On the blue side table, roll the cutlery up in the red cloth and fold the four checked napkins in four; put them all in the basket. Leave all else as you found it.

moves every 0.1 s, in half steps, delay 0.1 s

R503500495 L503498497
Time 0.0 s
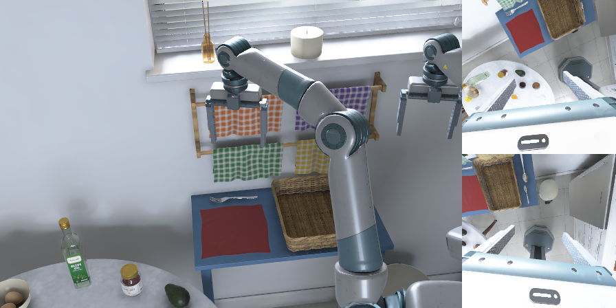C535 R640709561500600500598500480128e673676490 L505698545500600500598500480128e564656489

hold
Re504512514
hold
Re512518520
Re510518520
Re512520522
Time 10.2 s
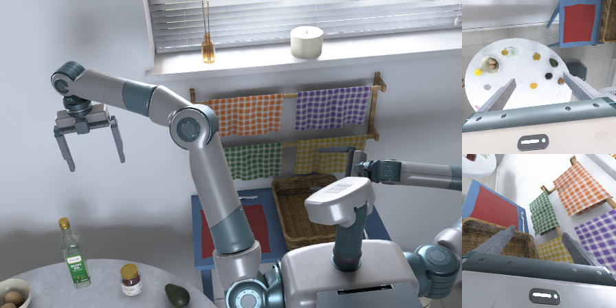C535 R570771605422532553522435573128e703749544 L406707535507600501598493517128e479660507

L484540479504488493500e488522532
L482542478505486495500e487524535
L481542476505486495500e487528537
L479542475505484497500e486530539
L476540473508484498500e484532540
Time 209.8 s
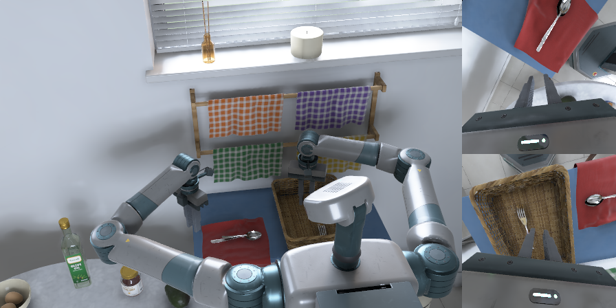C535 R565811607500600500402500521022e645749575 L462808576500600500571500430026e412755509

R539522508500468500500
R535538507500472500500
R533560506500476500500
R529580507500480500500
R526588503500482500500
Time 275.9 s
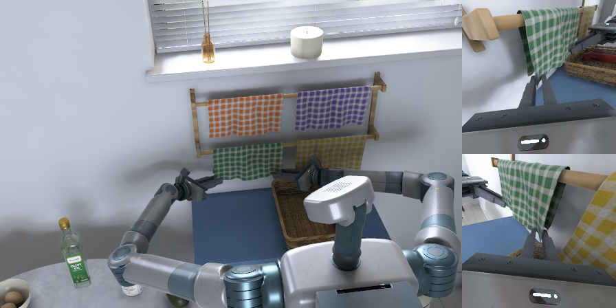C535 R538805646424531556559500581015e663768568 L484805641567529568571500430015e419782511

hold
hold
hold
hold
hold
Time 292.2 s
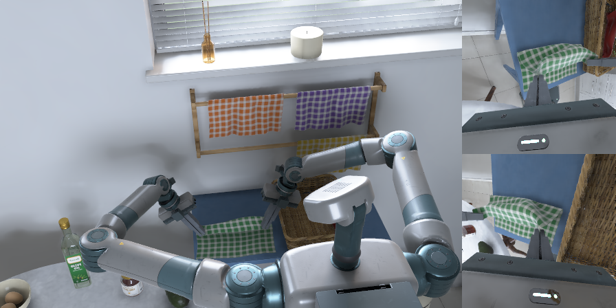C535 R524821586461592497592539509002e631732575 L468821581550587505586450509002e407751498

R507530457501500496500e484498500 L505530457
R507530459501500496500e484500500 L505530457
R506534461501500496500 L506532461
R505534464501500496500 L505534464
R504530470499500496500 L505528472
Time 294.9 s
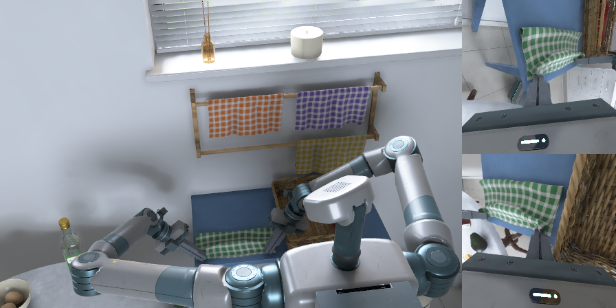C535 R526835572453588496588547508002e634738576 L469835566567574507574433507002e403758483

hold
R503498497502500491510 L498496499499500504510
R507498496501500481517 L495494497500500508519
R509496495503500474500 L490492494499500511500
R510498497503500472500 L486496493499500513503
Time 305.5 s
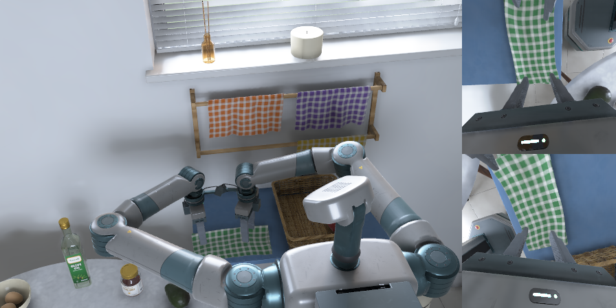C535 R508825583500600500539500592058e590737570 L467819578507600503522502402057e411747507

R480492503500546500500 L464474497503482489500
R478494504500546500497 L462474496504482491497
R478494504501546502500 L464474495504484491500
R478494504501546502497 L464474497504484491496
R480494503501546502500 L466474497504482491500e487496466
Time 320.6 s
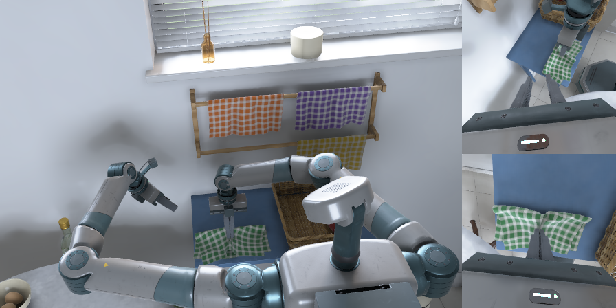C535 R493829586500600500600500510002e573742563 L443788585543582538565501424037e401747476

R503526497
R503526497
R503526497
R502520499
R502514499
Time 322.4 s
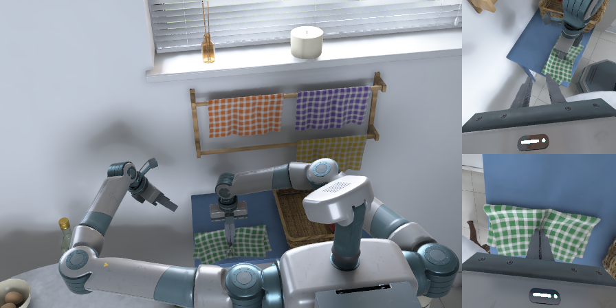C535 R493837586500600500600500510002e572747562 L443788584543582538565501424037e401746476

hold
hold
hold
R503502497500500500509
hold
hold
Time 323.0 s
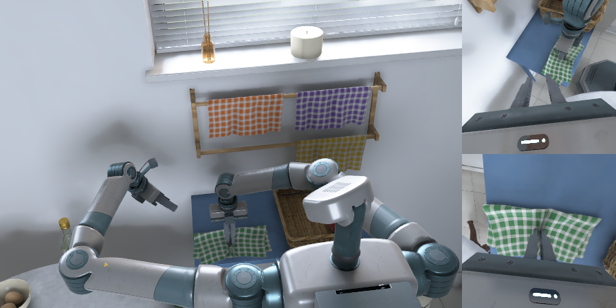C535 R493837586500600500600500510015e572747562 L443788585543582538565501424037e401746476

hold
R504504499500500500508
hold
R504502499
hold
R502502499500500500509
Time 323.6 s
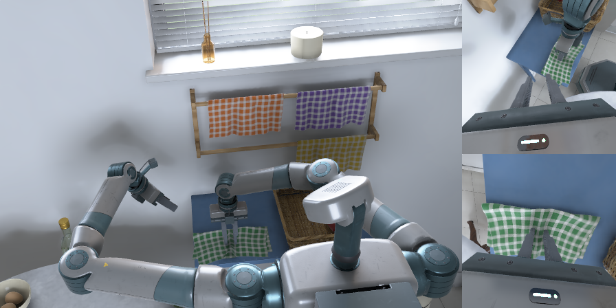C535 R493837586500600500600500510023e572747562 L443788584543582538565501424037e401746476

hold
hold
hold
R504504499500500500508
hold
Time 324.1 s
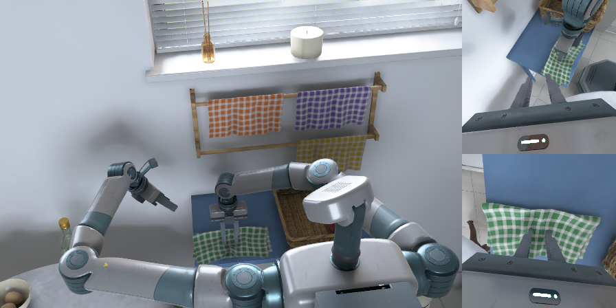C535 R493837586500600500600500510039e572747562 L443788585543582538565501424037e401746476

R504502499
hold
R502502499500500500509
hold
hold
hold
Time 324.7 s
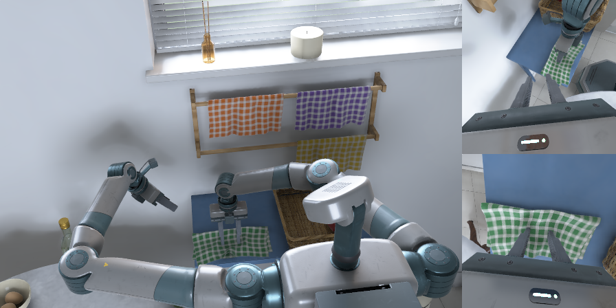C535 R493837586500600499600500510047e572747562 L443788585543582538565501424037e401746476

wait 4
R503488497502500499504
R503474497502500499507
R505466495
R504466493501500502515
R504476491
R503486489500500500523
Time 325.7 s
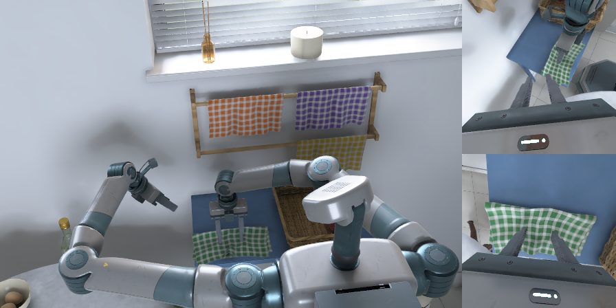C535 R493833585500600500600500510069e573743563 L443788585543582538565501424037e401746476

R502494485
R504496482500500500516
R504498484
R505500486
R504504491
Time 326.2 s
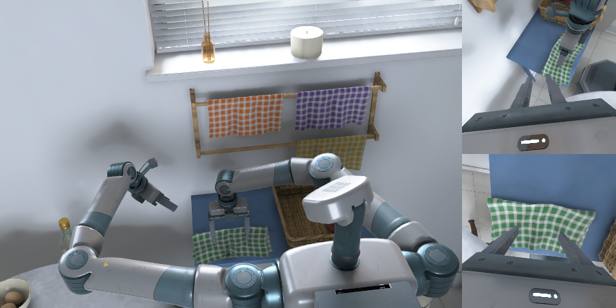C535 R493832583500600500600500510108e574742563 L443788585543582538565501424037e401746476

R502512493
R503520495
R503524495
R503518497
hold
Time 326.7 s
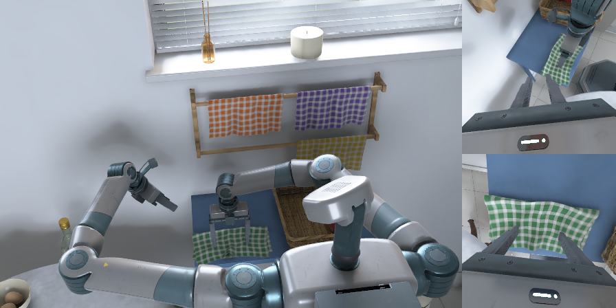C535 R493835582500600500600500510108e574744563 L443788585543582538565501424037e401746476

hold
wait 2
R501500498
R501502498500502500500
R501504498
hold
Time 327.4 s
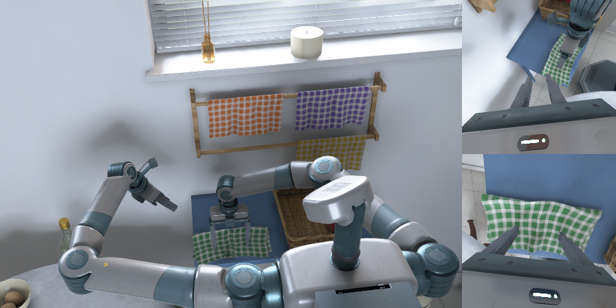C535 R493836582500600500600500509108e574745563 L443788585543582538565501424037e401746476

R501502498
R501502498
hold
R502502499500500500505
R499502502
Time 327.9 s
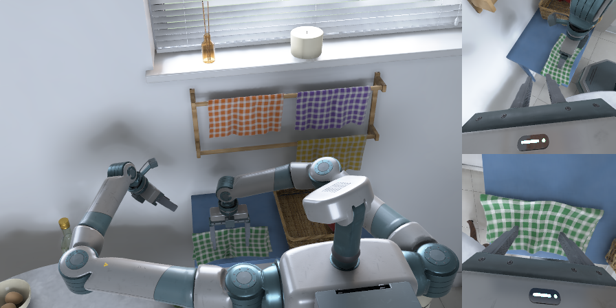C535 R493837582500600500600500509113e573746563 L443788585543582538565501424037e401746476

R495500505500500500505
R490500509
R488500509500500500505
R488500509
R491502511502500499504
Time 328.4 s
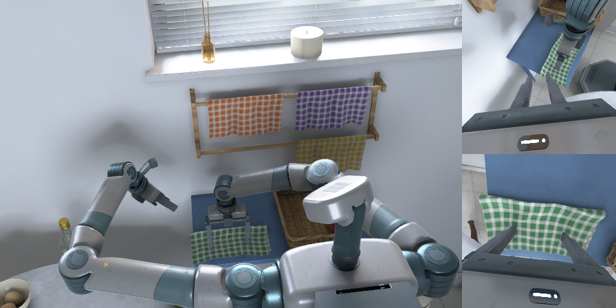C535 R491837583500600500600500509122e571748562 L443788585543582538565501424037e401746476

R491502511
R489502511
R489500511
R488500509
R488502509500500500500
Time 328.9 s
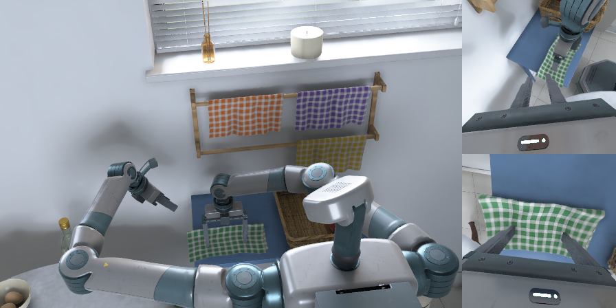C535 R488837586500600500600500509126e568749560 L443788585543582538565501424037e401746476

R492502508
R496502507
hold
hold
hold
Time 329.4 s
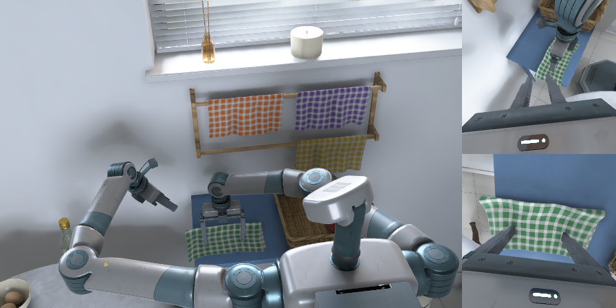C535 R487837587500600500600500509126e566753558 L443788585543582538565501424037e401746476

hold
R504494499500500500497e508562498 L502508501495498495500
R504486499500500500490e506560498 L503518503489496491500
R508474498500500500500 L502530506479492485500
R515462500502500499495 L502538508474490482500
R518458497502500499496 L502542506470490481500
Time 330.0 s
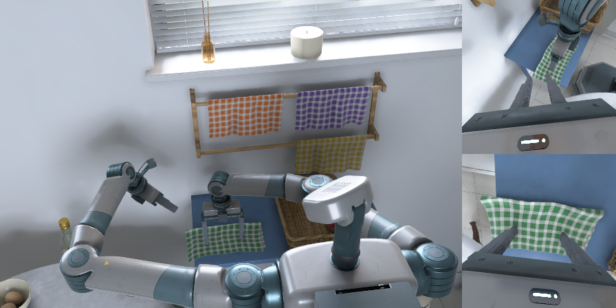C535 R487836588500600500600500509116e567760559 L443791585546582534567494426037e401747479

R524456496502500499495 L502546506470488479500
R528458495 L502544506470488479500
R532458496500500500489 L502546506468488480503
R536460496 L502544506470488479500
R538462496498500501494 L503544505468490480500
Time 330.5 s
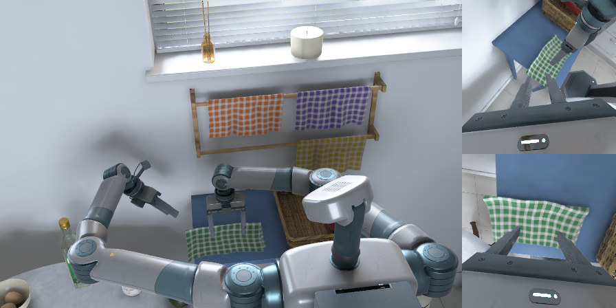C535 R491827587500600501600500510100e574756563 L443800587556580520569468436040e404749488

R540462495 L503542503470488479500
R542462495500500500494 L502542501470488479500
R544462494501500502500e545478521 L502542501470488481500
R546464494499500504494e552478523 L502544499473490483500
R554464494498500509500 L504544499475492484500
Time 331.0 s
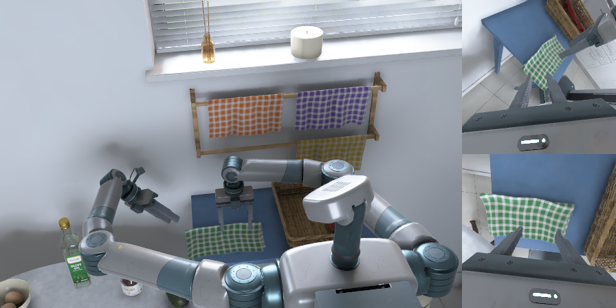C535 R500819586499600501600501510082e586750569 L443811588568573506567442453040e408755500

R562464493497500513494 L506544498479492485500
R572464491498500515500 L507546496480492487500
R580464489498500517495 L508546498482492488500e521528540
R588464487496500516500 L508548498480494489500
R594464487496500516494 L508546498482494488500
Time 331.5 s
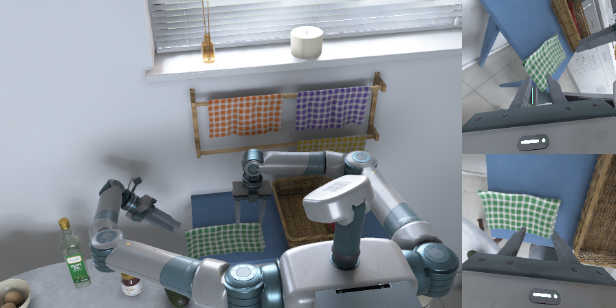C535 R512812585491600501599509509071e603749574 L444820588575566499562429466040e411760506

R600464486496500516500e625502512 L510546497482494488500
R604466484496500518494e634504505 L512544497482492488500
R605468484496500518500e634506499 L512542497482492488500
R606470486498498517495e632508491 L512538497482492488500
R604474486498498515500 L512536497480494489500
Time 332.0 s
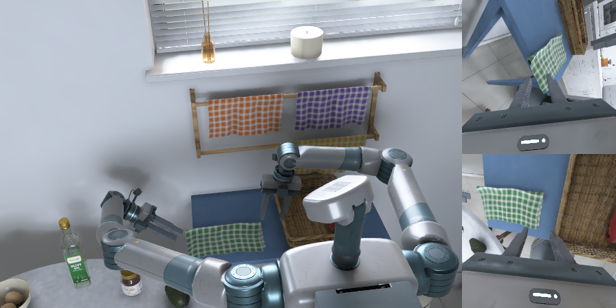C535 R535805582477597499597523509054e637750576 L446831588581558494556419481040e417768514

R602476487498500515495 L514530496480494489500
R598480486496500516500 L515524496483494490500
R592482488496500516500 L515520496487496491500
R588486489496500516500 L517516495
R584486490498500515500 L520512497497498497500
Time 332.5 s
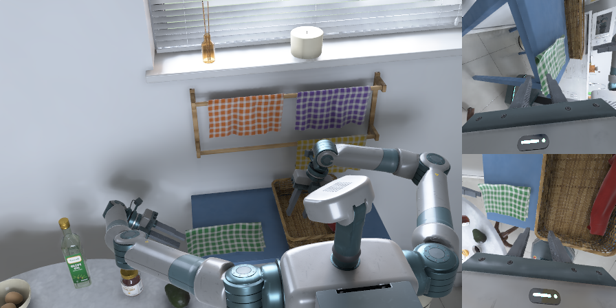C535 R555800580466594497593535509049e663753570 L448837588586550491550414493040e423775520

R585488492498500515500 L524510496
R582490490498500515496 L526508495
R582492490498500515500 L528506495
R578494491498500515500 L528506497
R564494493499500513500 L524502496
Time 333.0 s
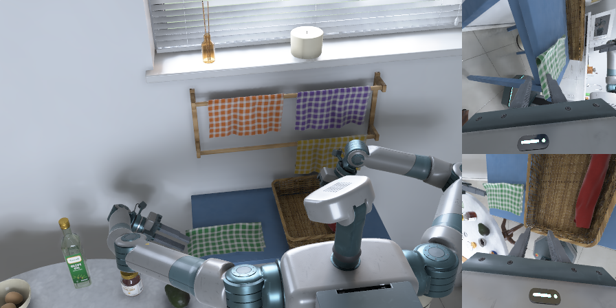C535 R571798578456590497589544508045e681757561 L452840587586549491549413494040e422776518

R548496493499500511500 L520500497
R526498495
R512498497
hold
hold
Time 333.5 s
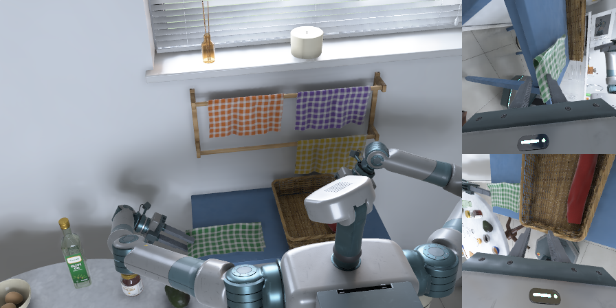C535 R580798578450586496586550508045e692759553 L456840587586550491549413494040e421776517

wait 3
R501500498
hold
L501496498
hold
hold
L503492497499502502492
L505488497499502502484
L507486496
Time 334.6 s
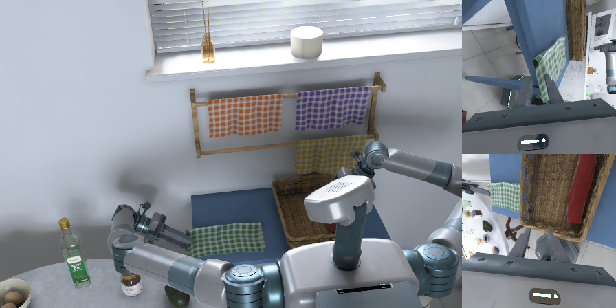C535 R580798578450587496586550508045e692759553 L456840587586550490550413495024e421775517

L510486497501500502490
L508486498500500500490
L510486497500500500494
L508486498
L508486498500500500494
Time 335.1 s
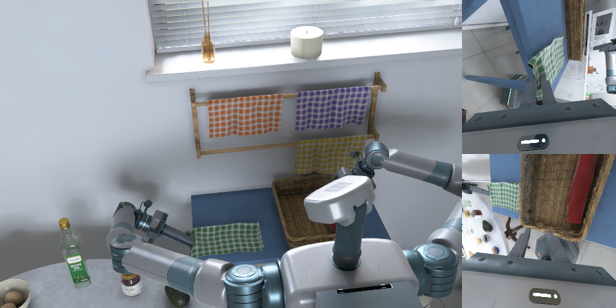C535 R580798577450587496586550508045e692759553 L457838587586550490550414495006e420774516

L506488498
L507490496500500500495
hold
L503496497
hold
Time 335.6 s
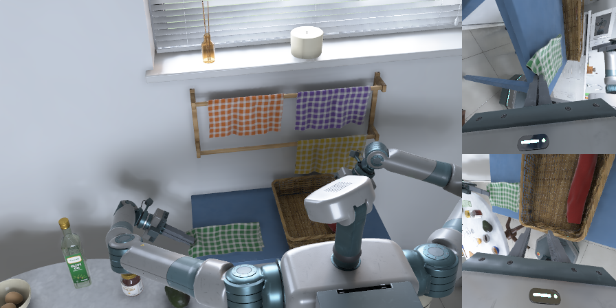C535 R580798577450587496586550508045e692759553 L458836587586550490550414495002e419773515

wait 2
L504488499501500504500
L506478500503498510500
L511464501502496516500
L513456501504496522500
L517450502502496524500
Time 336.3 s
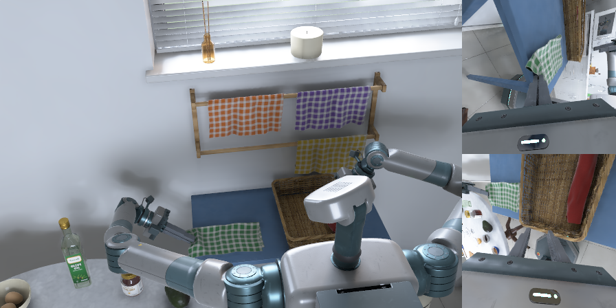C535 R580798578450587496586550508045e692759553 L459833587584554491554416495002e417770513

L519450501503496526500
L523452502503496526500
L523452502503496528500
L525454501502496529500
L527454501502496529500
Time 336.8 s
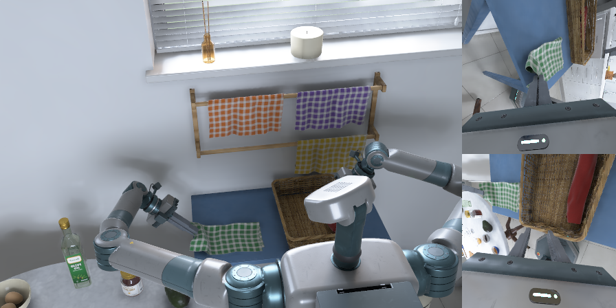C535 R580798578450587496586550508045e692760553 L463823588571571495570429495002e411758507

L529458500502496529500
L531460500502498529500
L527466501502498524500
L523474500500500516500
L515484500501500510500
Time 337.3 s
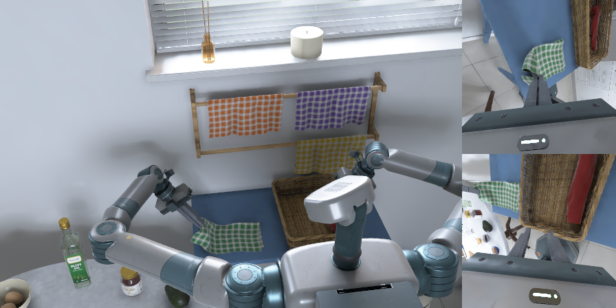C535 R580798578450586496586550508045e692759553 L469815588555583498583445496002e411751507

hold
hold
hold
hold
hold
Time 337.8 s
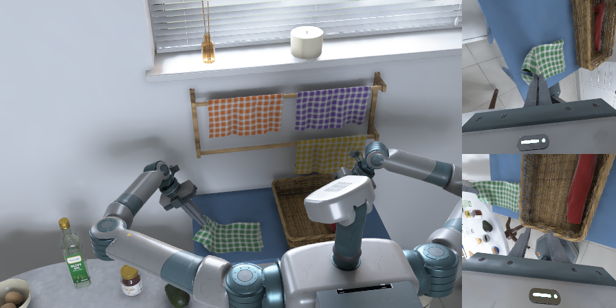C535 R580798578450587496586550508045e692759553 L470814589553585498585447496002e412750508

hold
hold
hold
L508494498498500507500
L514490498494500516500
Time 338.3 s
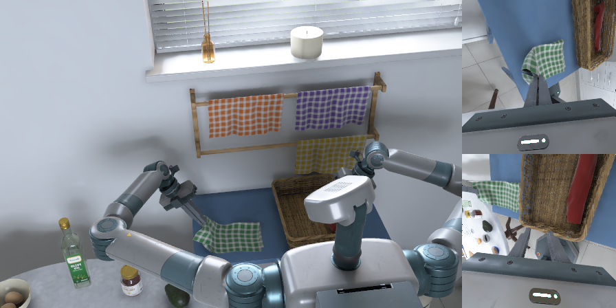C535 R580798578450587496586550508045e692759553 L470814588552585497585448496002e412750508

L525484500491500527500
L531480500489502534500
L537480500488502539500
L537482500486502541500
L540486502486502541500e557456574
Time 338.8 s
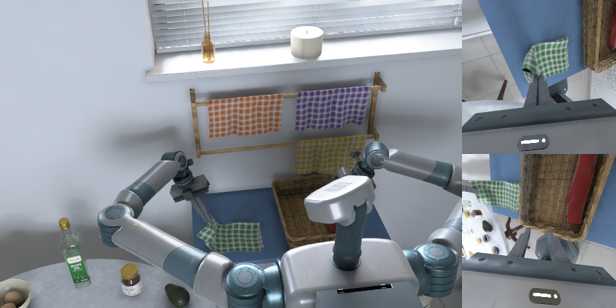C535 R580798578450587496586550508045e692759553 L476811589531594490595468499002e418743518

L540490502489502542500e564454576
L542492503491500542500
L542496503491500542500
L544502503493500541500
L546508502495500543500
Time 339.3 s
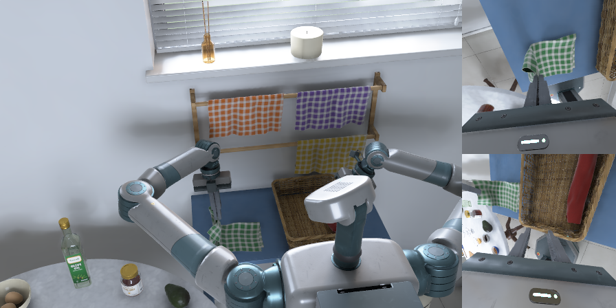C535 R580798578450587496586550508045e692759553 L484809590505598483600495500002e429736530

L548512502495500543500
R499498498 L548514502497500542500
L549516503497500542500
L548520502497500542500e609494568
L549522503496500538500e610502563
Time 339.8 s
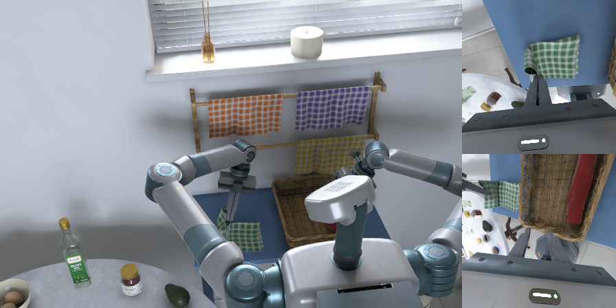C535 R580798578450586496586550508045e692759553 L495813590471594479596529499002e452732548

L547524504497500534500e604510555
L547528504498500530500e600520550
L546534502499500527500e596522542
L546540500499500525500
L546542500498500523500
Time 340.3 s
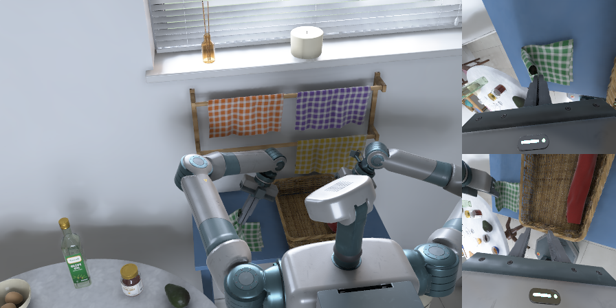C535 R580798578450586496586550508045e692759553 L505820591451584477587550499002e473735558

L544544503497500519500
L540544504498502515500
L532538502
L523530500
L512516499502500501500
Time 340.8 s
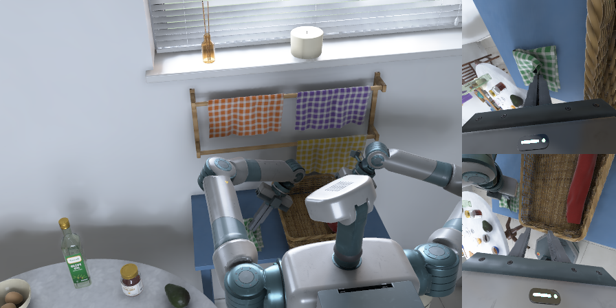C535 R580798578450586496586550508045e692759553 L513829592442578476581559497002e487742563

hold
hold
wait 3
L495500497
hold
L495500497
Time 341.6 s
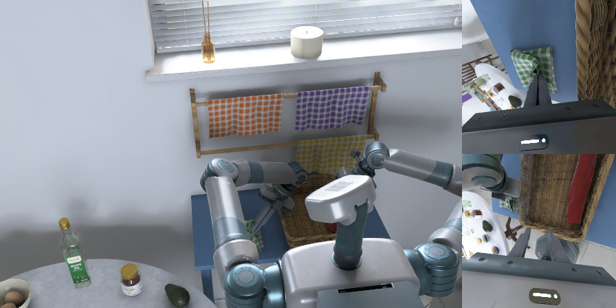C535 R580798578450586496586550508045e692759553 L513830592442578477581559498002e488743563

hold
L498498499
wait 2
L502508499
L508518498498500501500
L512524499
L513518501498500499510
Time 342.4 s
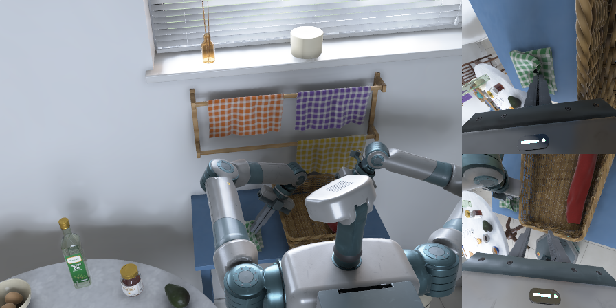C535 R580798578450586496586550508045e692759553 L514832592442578476581559498002e489745563

L513508501501500496508
L510502499501500489508
L512496499502500485500
L512494499503500481509
L516494500503500479500
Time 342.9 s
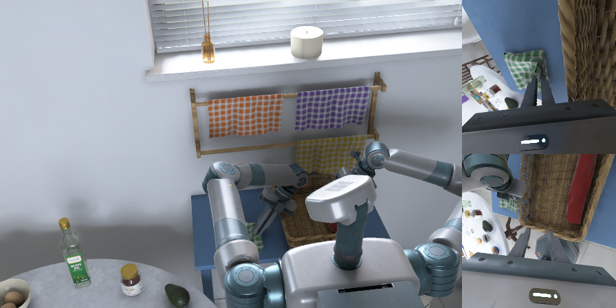C535 R580798578450586496586550508045e692759553 L517833593447581476584554498010e488746563

L518494499502500477510
L523492500503500472500e467490492
Re499496502 L521486501503500472503e465488493
L518472499502500477500
L516458500501500481503
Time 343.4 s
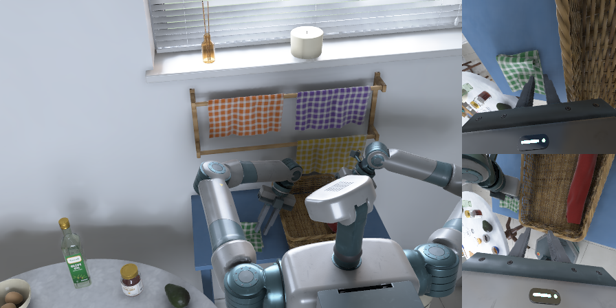C535 R580798578450586496586550508045e692759553 L521832593460589478591540498023e482744562

L512442499502500485500
L508432498503500487500
L498428494502500485500
L491430488502500483500
L476434480501500481500
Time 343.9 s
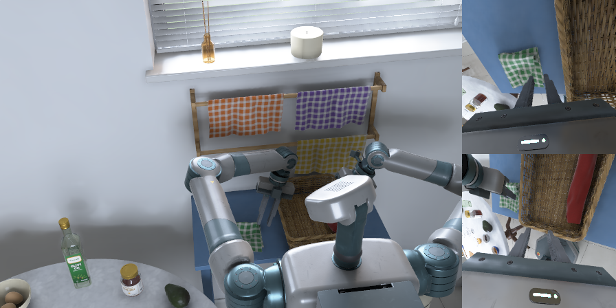C535 R580798578450586496586550508045e692759553 L523820593472594479596528499026e472736558

L466436472501500481504
L455436464501500481500e416470458
L448440462501500481500e418474456
L461456471e439480465
hold
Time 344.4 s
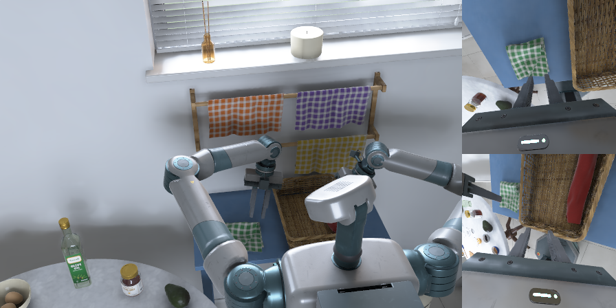C535 R580798578450586496586550508045e692759553 L515806587486597481599514499030e455730550

hold
hold
hold
hold
hold
